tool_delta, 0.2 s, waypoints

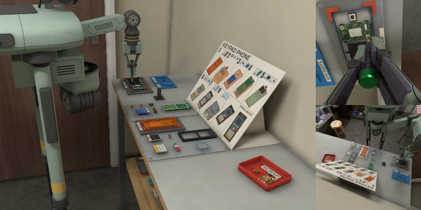R -106 487 1412, 0 100 0, -99 0 -12, 6. Base. Camera 1420, 1 42 91, 100 -3 0

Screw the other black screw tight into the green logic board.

R500497502500500560495 B500500500
